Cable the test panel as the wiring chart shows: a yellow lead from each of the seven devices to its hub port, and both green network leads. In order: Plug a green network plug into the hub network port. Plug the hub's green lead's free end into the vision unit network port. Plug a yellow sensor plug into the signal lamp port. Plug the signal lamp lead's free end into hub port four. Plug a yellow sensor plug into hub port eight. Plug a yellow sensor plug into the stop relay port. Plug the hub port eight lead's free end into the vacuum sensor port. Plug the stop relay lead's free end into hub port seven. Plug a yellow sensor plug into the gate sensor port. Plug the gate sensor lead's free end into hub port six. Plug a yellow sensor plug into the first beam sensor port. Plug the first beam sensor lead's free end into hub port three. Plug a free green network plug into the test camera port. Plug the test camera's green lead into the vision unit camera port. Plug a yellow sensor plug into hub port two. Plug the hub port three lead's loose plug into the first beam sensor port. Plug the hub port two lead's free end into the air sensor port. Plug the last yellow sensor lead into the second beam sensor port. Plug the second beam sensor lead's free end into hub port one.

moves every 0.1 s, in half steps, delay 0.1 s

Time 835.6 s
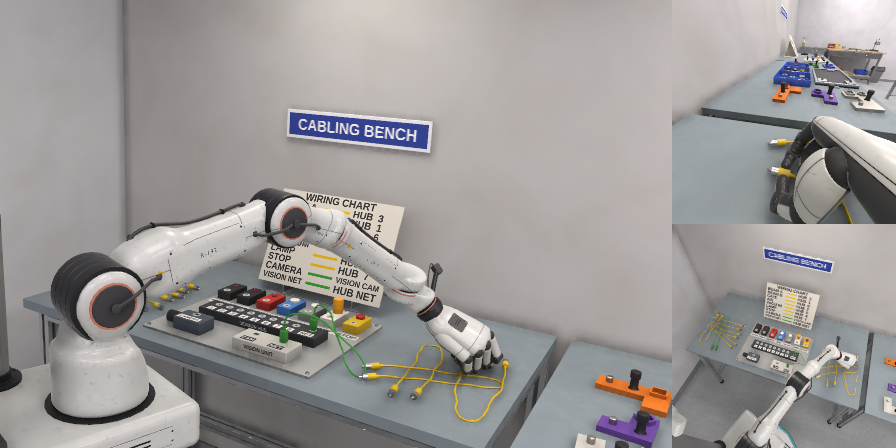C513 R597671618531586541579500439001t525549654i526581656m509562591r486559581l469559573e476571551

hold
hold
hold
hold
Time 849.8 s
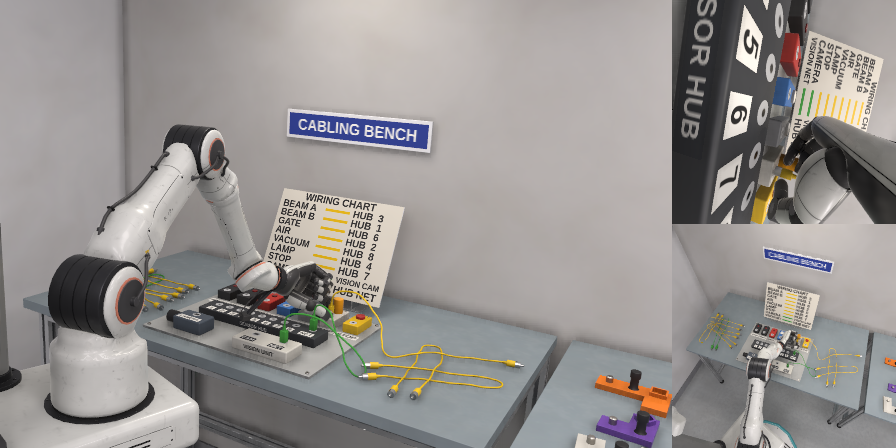C513 R509658663587549500501497600014t524542654i525592656m509562605r486558593l470556583e433544566

R498492498
R496492497
R490490497
R482486497
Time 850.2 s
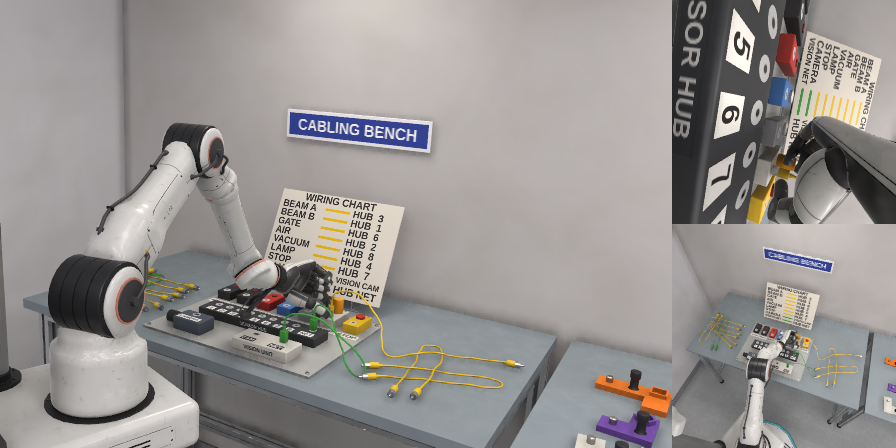C513 R509657663587549500501497600014t525542654i525592656m509562605r486557594l469555585e433543565

R476476497
R474464498
R476446497
R482428495
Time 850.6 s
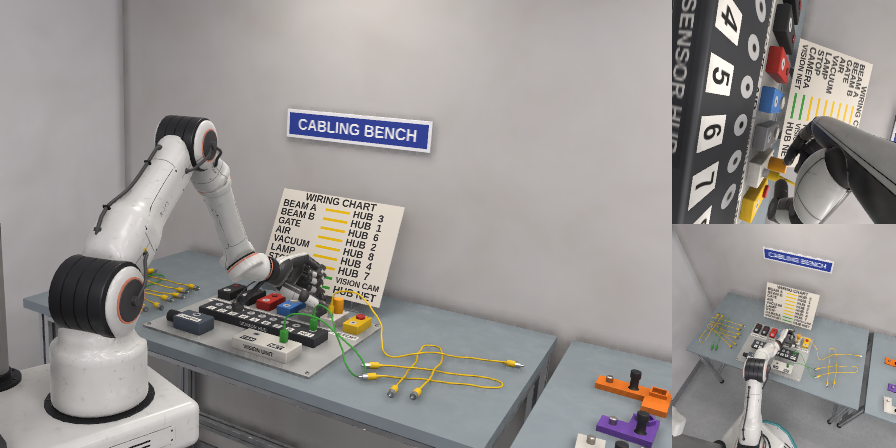C513 R504651664587549501501497600014t525542654i525592656m509562605r486557594l469555585e430540563

R493416493
R513414484
R539416471
R565426459
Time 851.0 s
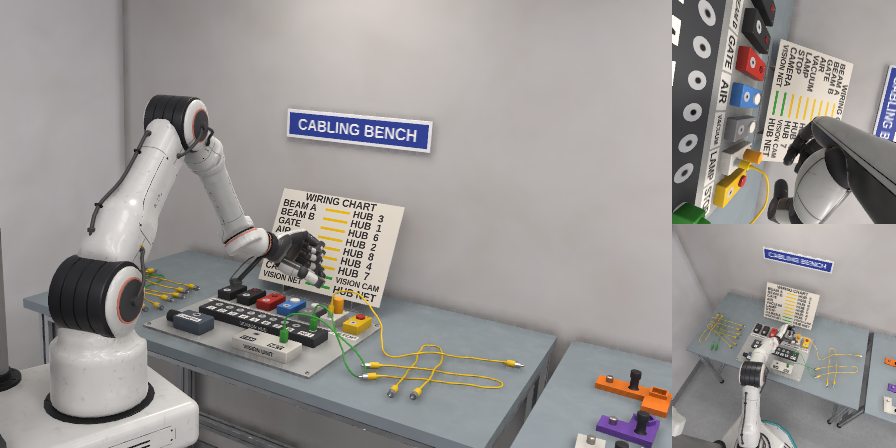C513 R504634661587549501501497600014t525542654i525592656m509562605r486557594l469555585e428530555

R585440448
R596454441
R598466440
R593472443
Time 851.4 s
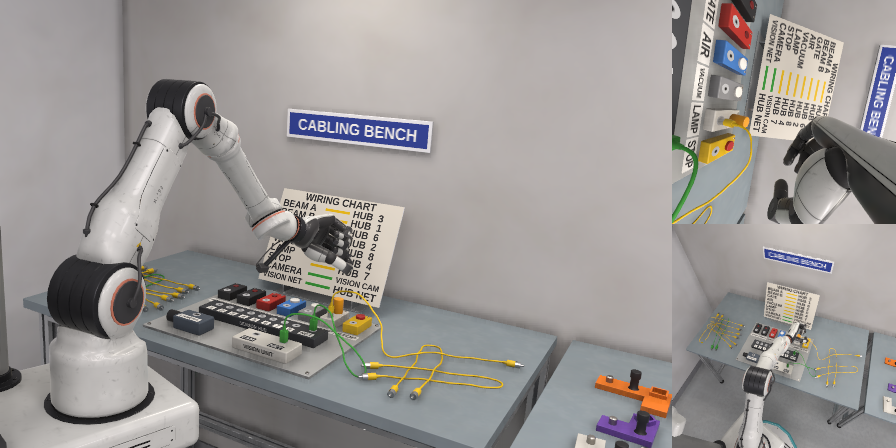C513 R522622650587549500501497600014t525542654i525592656m509562605r486557594l469555585e432523544

R582474449
R558480462
R536486477
R516494488
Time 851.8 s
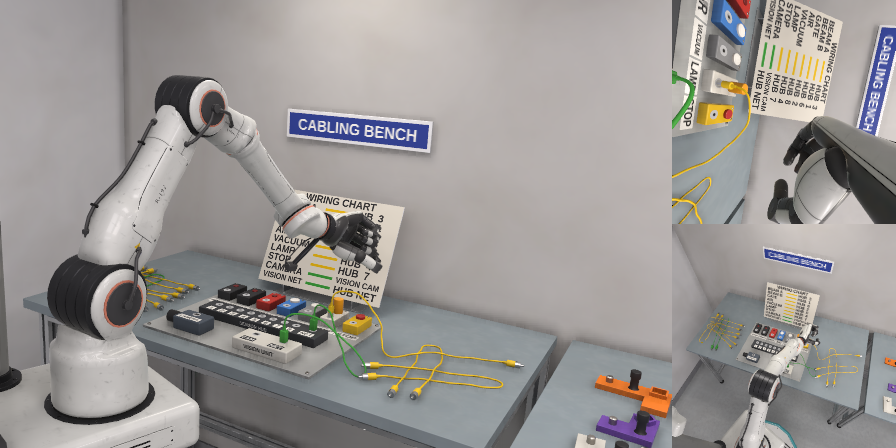C513 R538618641587550500501498600014t525542654i525592656m509562605r486557594l469555585e438521538

hold
hold
hold
R501500492506504501500
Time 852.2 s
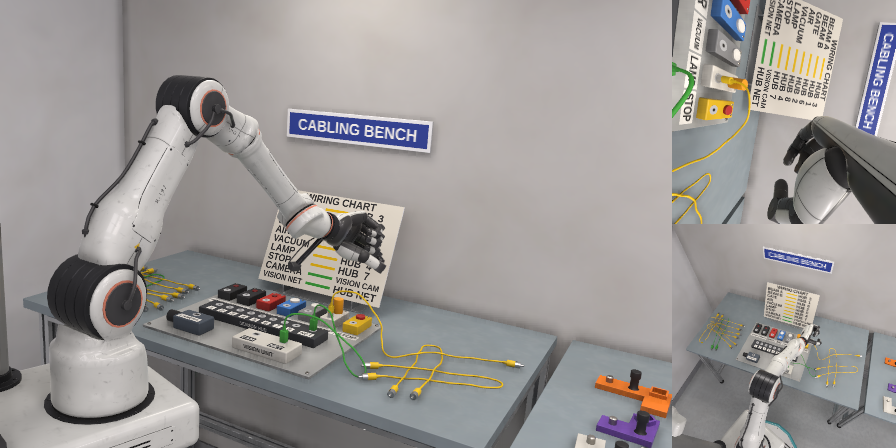C513 R539617640587549500501497600014t525542654i525592656m509562605r486557594l469555585e438521538

R504502484510510503500t500503499i500497499m500500498r500500498l501500498
R508504473515516506500t500501500i500499500m499500500r500501500l501500500
R513506464521524507500t500503499i500497499m500500498r500500498l501500499
R517512452529532508500t500499501i500500501m500500501r500500501l500500501
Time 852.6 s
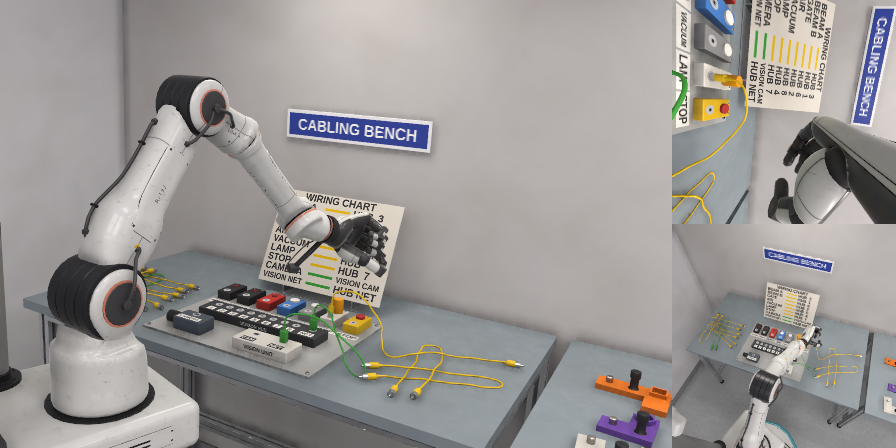C513 R540618636585552497510489599011t525543654i525591656m509561604r486557593l470555584e438520537

R521514442535538509500t500501500i500499500r499500500
R521516436537542509500t500499501i500501501r500500501
R521514436537544509500
R521516436537544508500
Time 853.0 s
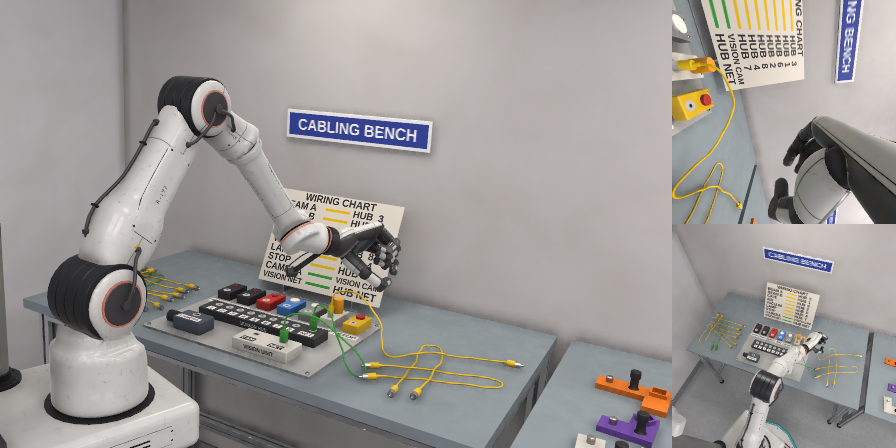C513 R544622624579561489539465585011t525543654i525591657m509561605r486557594l470555585e439521537

R521516438538544506500
R521518436538544506500
R521516436538544506500
R521516436536544503500
